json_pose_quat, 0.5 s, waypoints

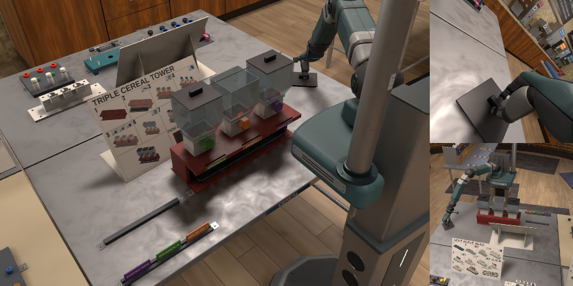R 673 -365 831, -2 -4 -100, 87 -49 0, 3, tips 16 33 124, 16 57 125, 7 45 63. Base. Camera -433 769 1811, 64 -38 -66, -54 -84 -4
{"arm": {"position": [0.673, -0.365, 0.831], "rotation": [0.013, 0.862, 0.506, -0.020], "gripper": 0.003, "thumb": [0.016, 0.033, 0.124], "index": [0.016, 0.057, 0.125], "middle": [0.007, 0.045, 0.063]}, "base": [0.000, 0.000, 0.000]}

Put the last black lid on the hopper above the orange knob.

{"arm": {"position": [0.672, -0.366, 0.837], "rotation": [-0.023, 0.914, 0.402, 0.056], "gripper": 0.000, "thumb": [0.017, 0.045, 0.121], "index": [0.018, 0.047, 0.121], "middle": [0.007, 0.044, 0.063]}}
